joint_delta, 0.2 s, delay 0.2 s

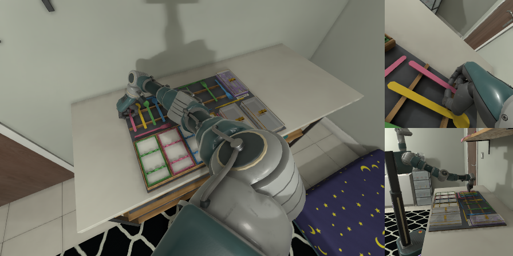R joints 51 31 -28 35 77 -72 -79, 649 -307 14, -1 -1 -100, 50 87 -1, 1, tips 18 34 106, 18 57 108, 6 43 70, -10 40 62, -21 40 55. Torso joints 741. Base. Head -56 55. Camera 95 -64 656, 32 -47 -82, -83 -56 0

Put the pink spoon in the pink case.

R495523504566497474549499t500504498i501496498m500500496r500501497l500500498 B500500500 E501500
